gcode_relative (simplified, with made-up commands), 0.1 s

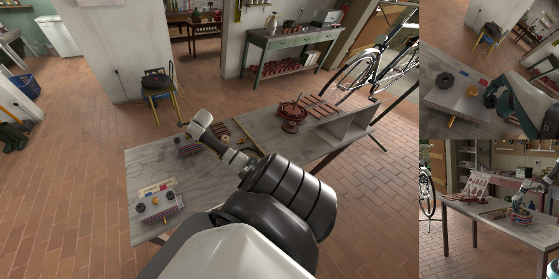R 478 -453 118, 4 5 -100, 85 -53 1, 2, tips -19 39 114, 22 49 122, 5 64 127, -10 43 56, -22 42 51. Base. Head -50 49. Camera 41 -65 729, 42 -51 -75, -77 -64 0

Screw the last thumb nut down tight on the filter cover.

G91 G1 X1.0 Y0.2 Z0.2 A0.0 B0.1 C-2.2 S0.0
